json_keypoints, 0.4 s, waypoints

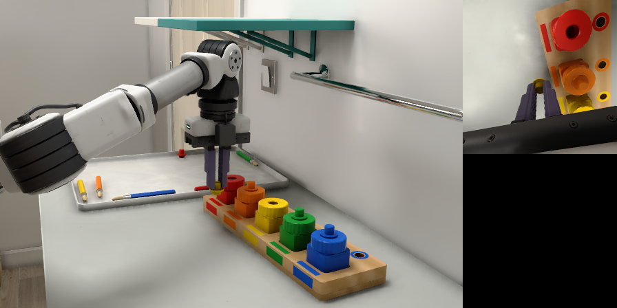R 670 -148 101, -1 1 -100, 100 6 -1, 13. Base. Camera 355 -1025 402, 35 90 -26, 93 -36 1
{"arm": {"points": [671.2, -149.9, 221.1, 653.2, -149.3, 101.3, 685.9, -147.4, 100.9]}, "base": [0.0, 0.0, 0.000]}

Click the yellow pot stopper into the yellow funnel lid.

{"arm": {"points": [733.7, -225.5, 226.8, 720.4, -225.5, 106.8, 747.4, -223.9, 106.9]}}
